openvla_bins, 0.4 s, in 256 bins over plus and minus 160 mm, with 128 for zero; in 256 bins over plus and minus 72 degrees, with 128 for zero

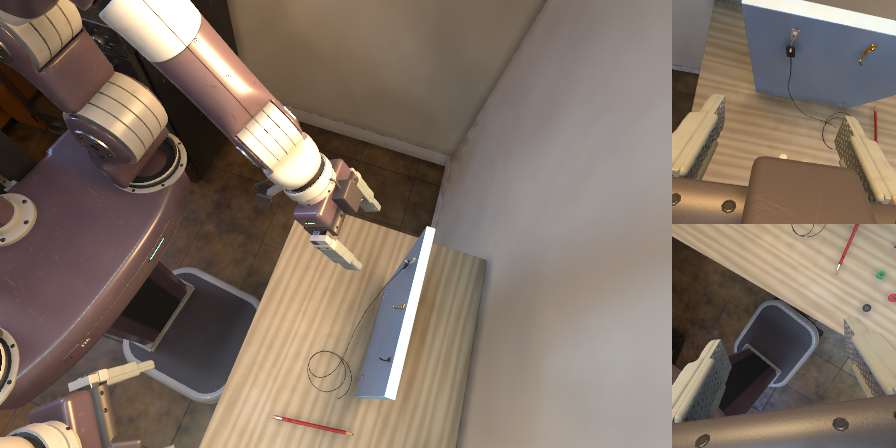R -232 232 464, 24 14 96, 35 91 -22, 94. L 38 14 581, 52 53 67, -32 85 -42, 94. Camera 882, 6 -42 -91

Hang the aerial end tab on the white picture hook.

129 128 128 128 128 128 255 126 125 126 128 129 128 255
